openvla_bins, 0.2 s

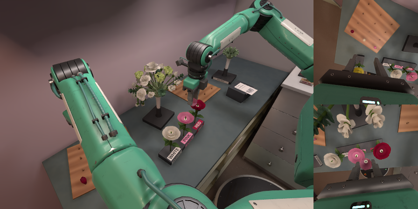R 156 -21 704, 4 75 66, 64 -52 56, 35. L -193 89 524, 3 75 66, 61 -54 58, 53. Base. Camera 687, -3 -76 -65

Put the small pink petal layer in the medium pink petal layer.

112 150 125 127 126 127 72 128 128 128 128 128 128 122 128 128 128
